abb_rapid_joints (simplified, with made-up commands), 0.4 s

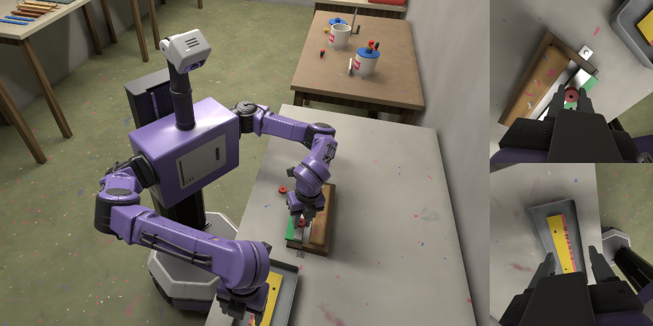R joints 127 24 59 53 81 124 -141, 610 -240 135, 0 0 -100, -87 -50 0, 64. L joints 92 25 112 88 31 148 153, 506 80 59, 0 0 -100, -50 -86 0, 25. Torso joints 550. Base. Camera 822 -431 871, -53 48 -70, 66 75 1
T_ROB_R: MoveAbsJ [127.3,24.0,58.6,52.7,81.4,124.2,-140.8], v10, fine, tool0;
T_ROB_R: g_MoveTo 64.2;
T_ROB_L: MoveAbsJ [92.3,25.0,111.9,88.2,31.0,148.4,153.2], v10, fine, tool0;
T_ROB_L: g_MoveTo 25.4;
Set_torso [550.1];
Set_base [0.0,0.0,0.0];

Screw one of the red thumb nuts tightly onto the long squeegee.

T_ROB_R: MoveAbsJ [127.2,23.9,58.5,52.5,81.5,124.2,-141.0], v10, fine, tool0;
T_ROB_L: MoveAbsJ [94.3,26.1,108.1,88.5,38.0,142.3,128.6], v40, fine, tool0;
T_ROB_L: g_MoveTo 0.3;
